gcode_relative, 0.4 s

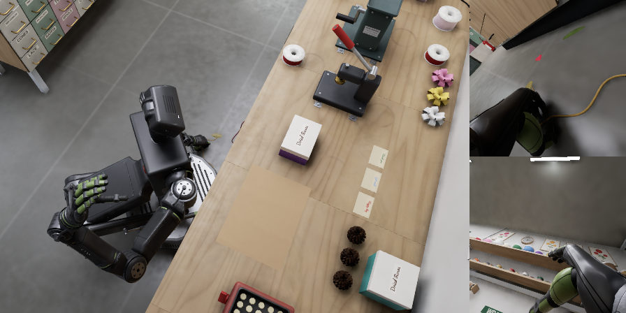R -138 -316 1194, 97 -16 19, -17 11 98, 96, tips 15 -12 123, 21 106 124, 4 106 125, -13 107 122, -28 104 102. L 258 322 -5, 0 0 -100, -98 -18 0, 7, tips 18 -31 106, 18 -63 107, 6 -43 75, -10 -40 66, -22 -39 60. Camera -5 -720 2062, 19 40 -90, 93 -35 4

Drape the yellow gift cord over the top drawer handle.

T1 G91 G1 X0.2 Y0.4 Z0.1
T2 G91 G1 X-0.5 Y0.3 Z-0.3 A0.0 B0.0 C0.0 S0.7
T2 M100 (thumb) 0.3 -5.2 -0.6
T2 M100 (index) 0.3 5.0 0.0
